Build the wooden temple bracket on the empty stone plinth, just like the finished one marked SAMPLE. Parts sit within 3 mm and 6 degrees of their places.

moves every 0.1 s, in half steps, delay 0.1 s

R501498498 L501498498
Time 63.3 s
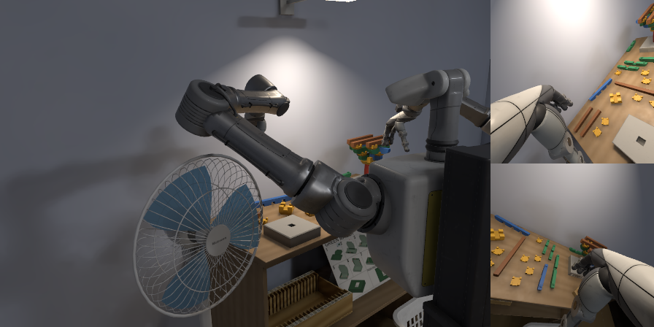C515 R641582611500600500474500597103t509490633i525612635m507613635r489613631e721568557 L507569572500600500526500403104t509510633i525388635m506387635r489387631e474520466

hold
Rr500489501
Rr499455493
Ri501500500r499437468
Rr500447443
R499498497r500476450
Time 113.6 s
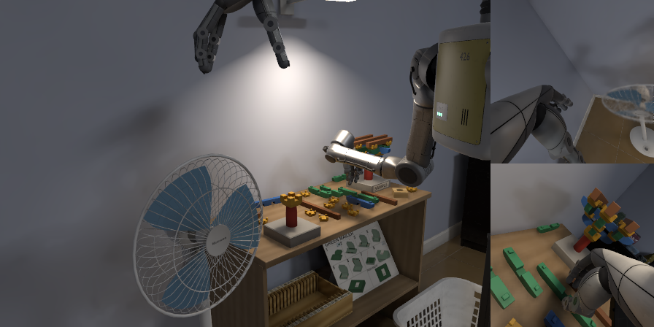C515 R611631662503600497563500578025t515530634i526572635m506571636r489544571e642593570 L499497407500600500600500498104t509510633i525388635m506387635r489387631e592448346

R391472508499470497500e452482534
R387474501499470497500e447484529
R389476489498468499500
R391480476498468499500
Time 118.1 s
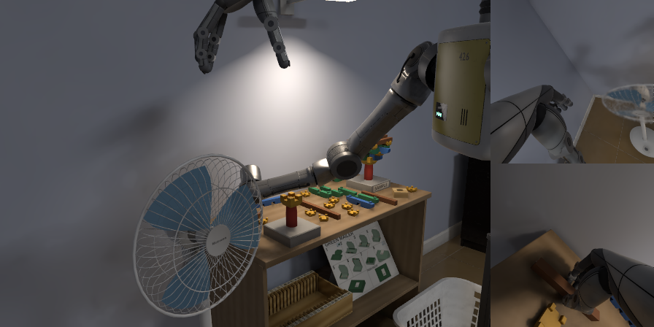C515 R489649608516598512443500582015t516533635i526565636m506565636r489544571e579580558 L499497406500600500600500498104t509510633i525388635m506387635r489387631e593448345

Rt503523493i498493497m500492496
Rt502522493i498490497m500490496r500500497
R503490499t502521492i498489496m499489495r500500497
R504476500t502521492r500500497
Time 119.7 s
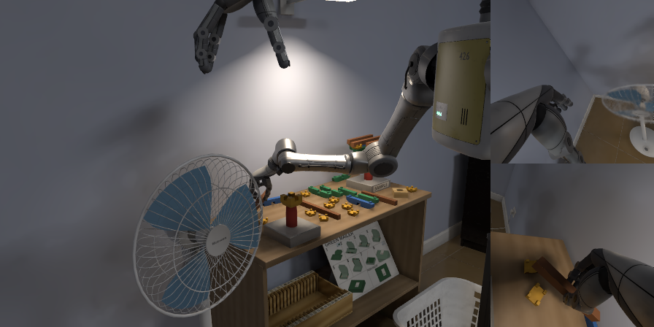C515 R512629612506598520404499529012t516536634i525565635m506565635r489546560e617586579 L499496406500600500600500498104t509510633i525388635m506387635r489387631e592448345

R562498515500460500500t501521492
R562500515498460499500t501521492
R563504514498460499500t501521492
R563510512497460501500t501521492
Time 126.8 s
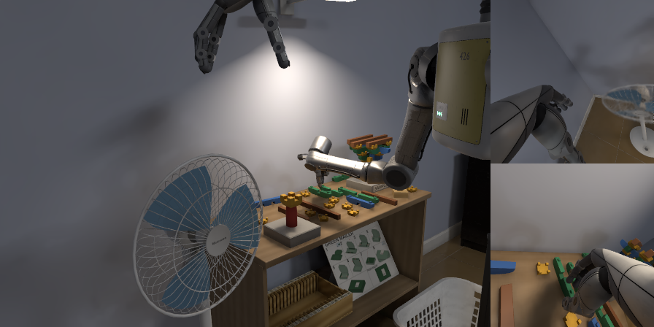C515 R578631659506599509528489596026t515530634i525572635m507572635r489543571e629594566 L499497406500600500600500498104t509510633i525388635m506387635r489387631e592448345

R524512523504542502500
R525514522504542502500
R523514521503540499500
R522514518503540499500
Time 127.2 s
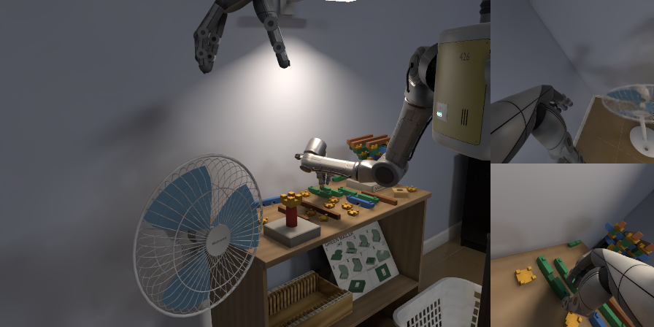C515 R584634663508599509556489582026t515530634i525572635m507572635r489543571e621592569 L499496407500600500600500498104t509510633i525388635m506387635r489387631e592449346

R521516515503538499500
R516518513503532499500
R510516507502526501500
R505512503502520501500
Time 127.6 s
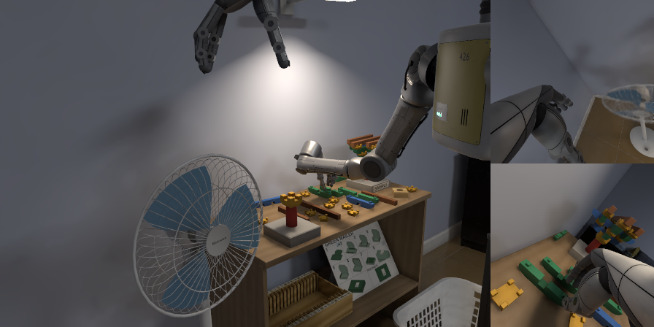C515 R588638667510599508576487564026t515530634i525572635m507572635r489543571e613588574 L499496407500600500600500498104t509510633i525388635m506387635r489387631e592449345

R504506500502512501500
R503502499
hold
R501498498500500500500
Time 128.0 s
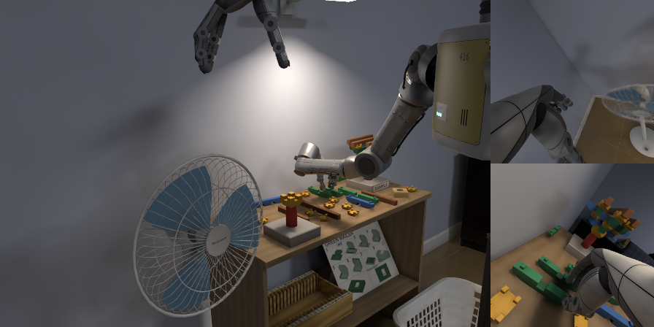C515 R588641668511599508582487556026t515530634i525572635m507572635r489543571e609586576 L499496407500600500600500498104t509510633i525388635m506387635r489387631e592449345

hold
R501502498
R500510500501502498500
R500516500
R501518498
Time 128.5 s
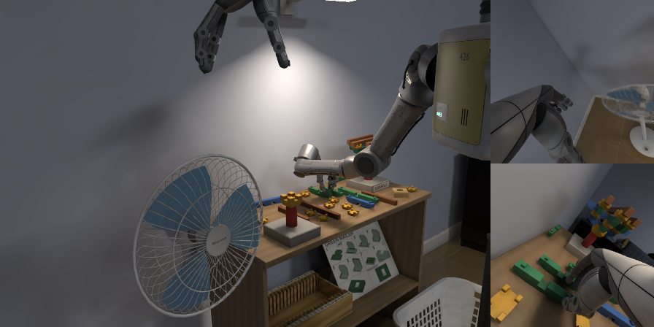C515 R588642668512599508583486555026t515530634i525572635m507572635r489543571e609586576 L499496407500600500600500498104t509510633i525388635m506387635r489387631e592449346

R501520498
R501520498
R503518499
R503512499500500500500
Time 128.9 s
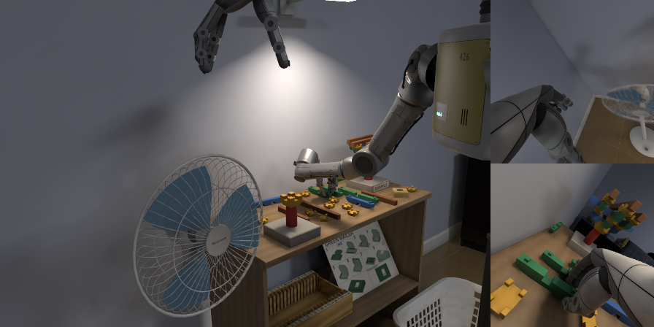C515 R588647668512599508583486555026t515530634i525572635m507572635r489543571e607585576 L499496407500600500600500498104t509510633i525388635m506387635r489387631e592449345

R501506498
R501500498
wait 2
Rt501504500i500497500m500497500
Rt501505500i500495500m500495500
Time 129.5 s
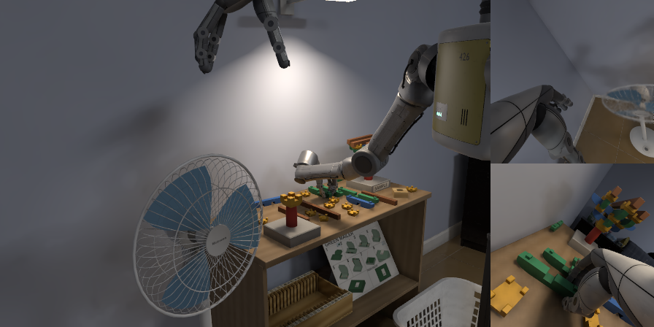C515 R588649668512599508583486555026t515530634i525572635m507572635r489543571e607585577 L499496407500600500600500498104t509510633i525388635m506387635r489387631e592449345

Rt501505500i500495500
Rt501505500i500495500m500495500
Rt501504500i500495500m500495500
Rt500501500i500499500m500499500
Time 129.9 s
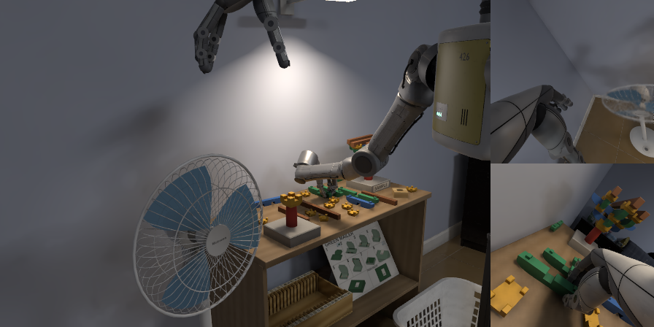C515 R588649668512599508583486555016t516534635i525567636m507567635r489543571e607585577 L499496407500600500600500498104t509510633i525388635m506387635r489387631e592449345

Rt501509497i499496498m500497498r500500499
Rt502517494i499493497m500494496r500500497
Rt502522491i498490496m500490495
Rt502521493r500500497
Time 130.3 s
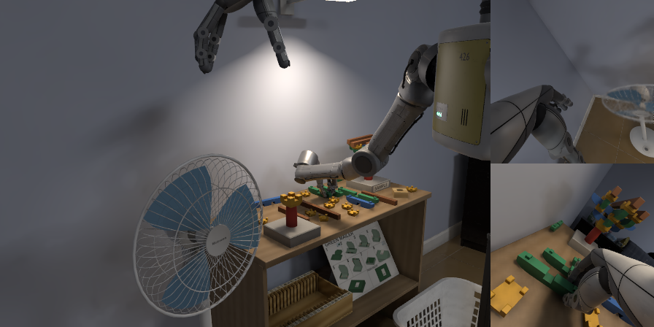C515 R588649668512599508583486555014t516536634i525566635m507566635r489543570e607585577 L499496407500600500600500498104t509510633i525388635m506387635r489387631e592449346

R503488499t502520493i498489497m499490496r500500497
R503472499t502520493r500500497
R501462498t502520493r500500497
R501464498t502520493i499489496r500501497
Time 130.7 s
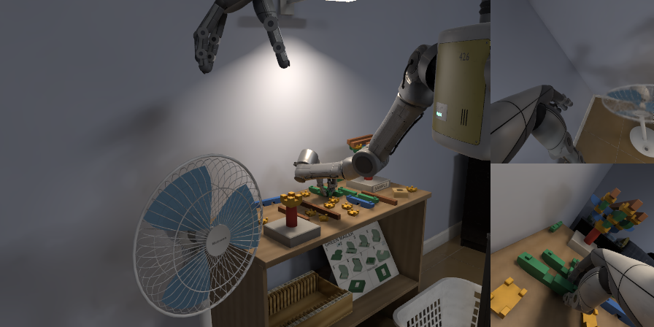C515 R588646668512599508583486555013t516537634i525566636m507566635r489543566e608585576 L499497407500600500600500498104t509510633i525388635m506387635r489387631e592449346

R503474499t502520493r500501497
Rt502520493r500501497
Rt502521493r500501498
R501498498t502521493r500501498
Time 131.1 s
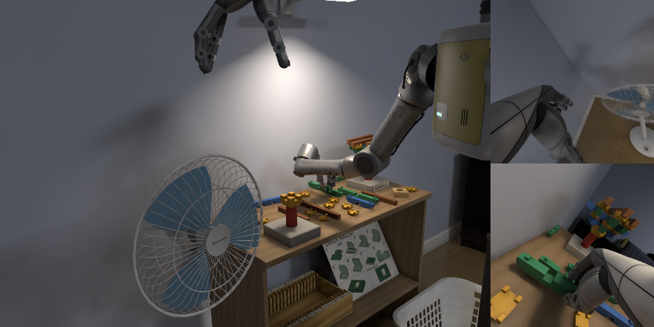C515 R588641668512599508583486555012t516536634i526565635m507565635r489544562e608586576 L499496407500600500600500498104t509510633i525388635m506387635r489387631e592449346

Rt502521493r500501499
Rt502521493r500502499
Rt502521493m500491497
Rt502521493
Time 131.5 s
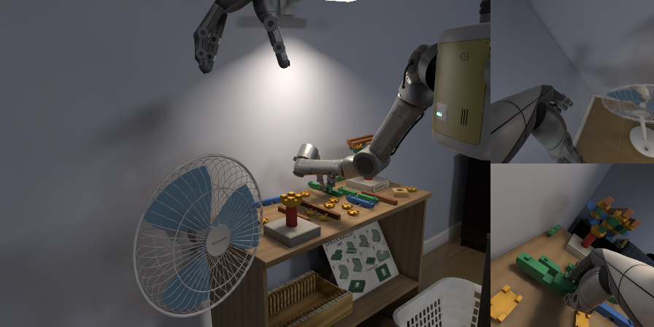C515 R588641668512599508583486555013t516536634i526565635m507565635r489546560e608586576 L499496407500600500600500498104t509510633i525388635m506387635r489387631e592449346

Rt502521492
R501488498502498501500t502521492m499491496
R501470498504494502500t502521493
R496454494508488502500t502521493
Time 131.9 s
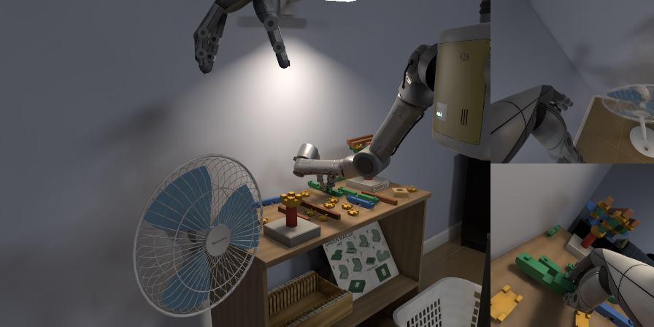C515 R588640668512599508582486555012t516536634i526565635m507566635r489547560e609586576 L499496407500600500600500498104t509510633i525388635m506387635r489387631e592449345

R490438488512480504500t502521492
R484432483516472504500t502521492
R478432478518468505500t502521492
R472436475521468504500t502521492e546520471
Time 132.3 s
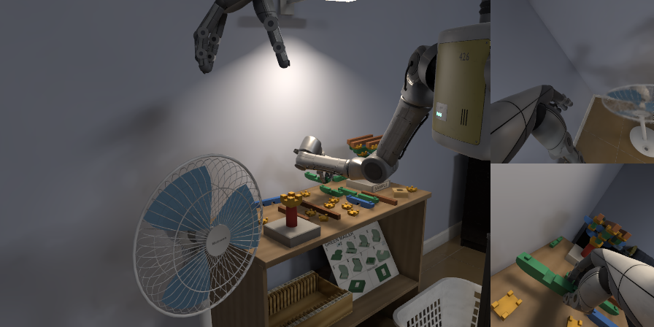C515 R585629666508598517574483565012t516536634i526565635m507565635r489547560e615590570 L499496407500600500600500498104t509510633i525388635m506387635r489387631e592449346

R469440473521468504500t502521492
R467448472521466504500t502521492
R464452473519466503500t502521492
R465456471519464503500t502521492
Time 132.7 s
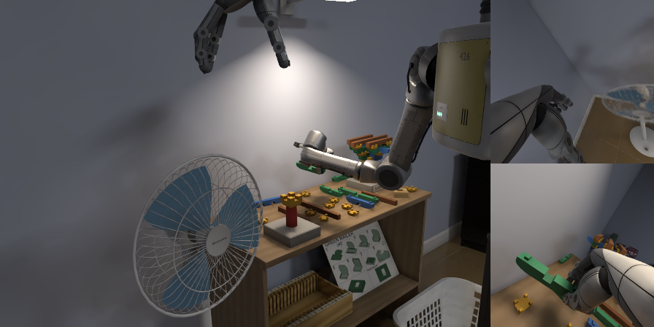C515 R578616662499595533557474578012t516536634i526565635m507565635r489547560e625594564 L499496406500600500600500498104t509510633i525388635m506387635r489387631e592448346

R465460471517464502500t502521492
R465462471517464502500t502521492
R463464472515464501500t502521492e544500497
R465466471514464498500t502521492e543498504
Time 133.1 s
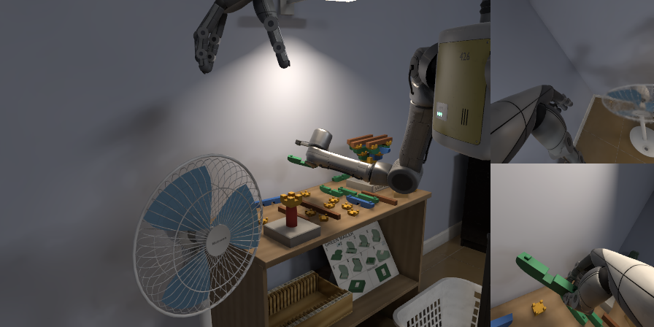C515 R570607656489590543536463586012t516536634i526565635m507565635r489547560e634596561 L499497406500600500600500498104t509510633i525388635m506387635r489387631e592448346

R465468471514464498500t502521492e542498505
R466470469513462497500t502521492
R466472465513462497500t502521493
R469474460512462495500t502521493
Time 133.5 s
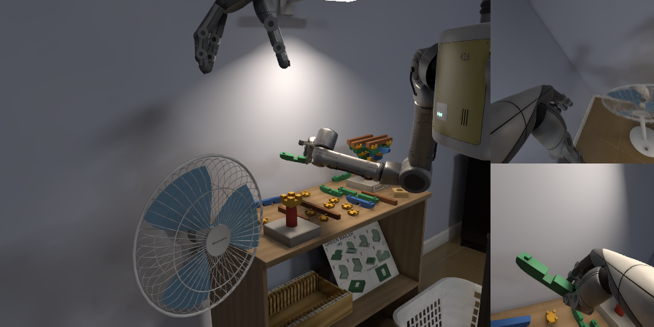C515 R561600650478585548512454588012t516536634i526565635m507565635r489547560e643596562 L499497406500600500600500498104t509510633i525388635m506387635r489387631e592449346

R471478454510462494500t502521492
R478480451508462493500t502521492e546486514
R485484445506462492500t502521492e552482517
R492488440504462491500t502521493e556480517
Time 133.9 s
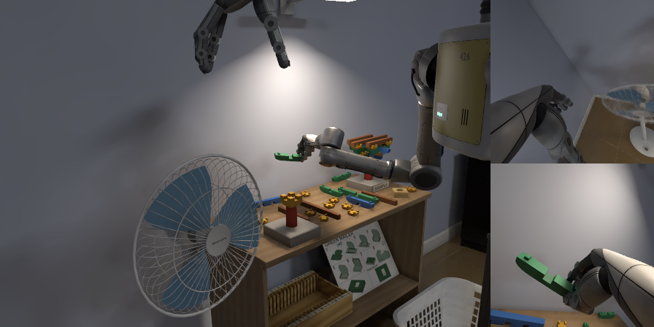C515 R555596640470583547486447584012t516536634i526565635m507565635r489547560e652594564 L499497406500600500600500498104t509510633i525388635m506387635r489387631e592448346

R498492436504464488500t502521493e557478520
R502494434502464487500t502521493e556472526
R503496432498462486500t502521492
R501498431496464482500t502521492
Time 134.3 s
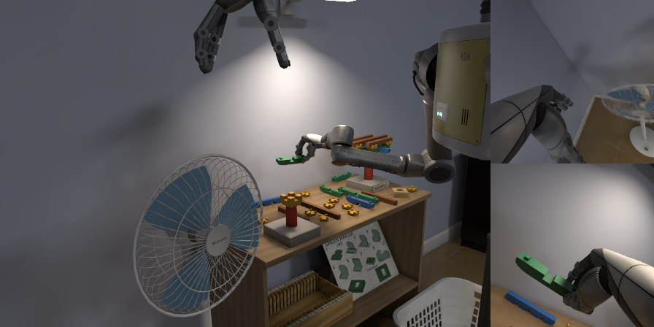C515 R553594627465584541460447575012t516536634i526565635m507565635r489547560e664589567 L499496406500600500600500498104t509510633i525388635m506387635r489387631e592448346

R499502430494466481500t502521492
R494506423488476480500t502521492
R488510413477492479500t502521493e464502522
R481512410472506479500t502521493e428524504
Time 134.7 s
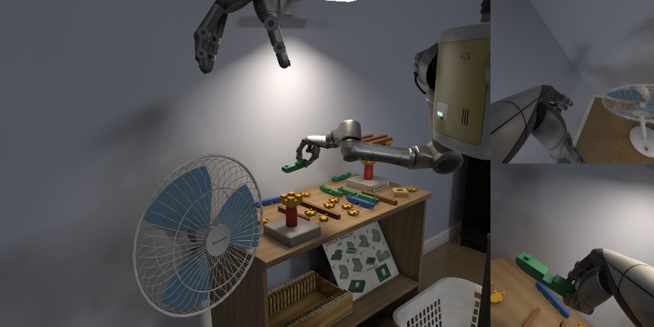C515 R553595611468590529437457565012t516536634i526565635m507565635r489547560e669584574 L499496406500600500600500498104t509510633i525388635m506387635r489387631e592448346

R477516412472514479500t502521493e407536485
R477518421475518478500t502521492e402538473
R478518433479518480500t502521492
R481520448483514485500t502521492
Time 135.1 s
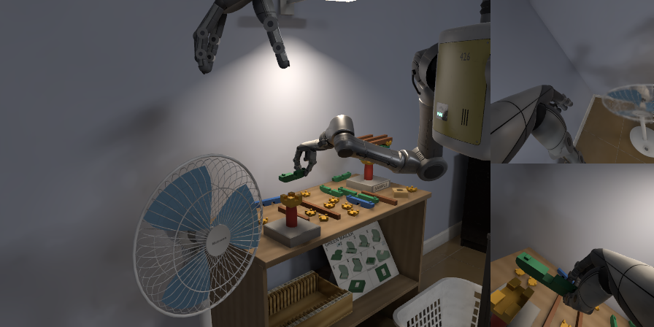C515 R549598592483598514438479576012t516536634i526565635m507565635r489547560e654590571 L499497406500600500600500498104t509510633i525388635m506387635r489387631e592448346

R488520462488510492500t502521492
R493516479494506495500t502521493
Rt502521493
R501500498498500499500t502521493
